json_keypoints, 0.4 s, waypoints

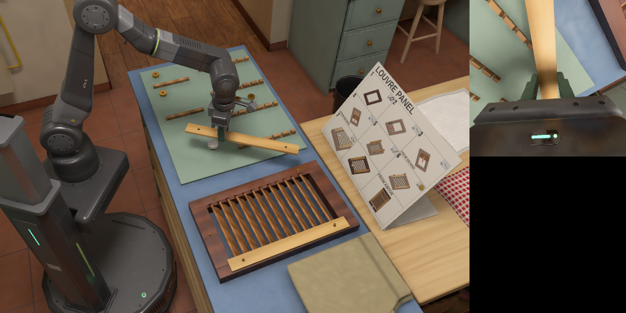R 212 -464 990, 0 3 -100, -100 -2 0, 35. Base. Camera -695 -747 2001, 62 17 -76, 27 -96 0
{"arm": {"points": [212.6, -466.8, 1109.8, 239.9, -462.9, 989.8, 184.9, -464.2, 989.8]}, "base": [0.0, 0.0, 0.000]}

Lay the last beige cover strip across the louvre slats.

{"arm": {"points": [109.9, -532.6, 1113.9, 116.9, -523.7, 994.0, 99.0, -532.7, 994.0]}}
